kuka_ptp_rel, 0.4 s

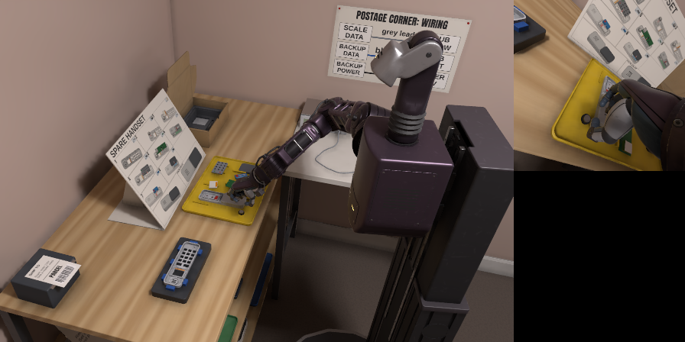R joints 19 67 -55 119 14 -65 84, 402 -289 45, -1 0 -100, 94 -35 0, 13, tips 14 21 91, 15 57 91, 5 37 63, -8 34 56, -18 33 51. Torso joints 713. Base. Camera 302 793 1003, 4 -80 -60, -100 -8 4

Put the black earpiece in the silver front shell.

PTP_REL {A1 -2.35, A2 -2.93, A3 -0.88, A4 -5.29, A5 -3.98, A6 3.67, A7 0.95}
GRIP(13.1)
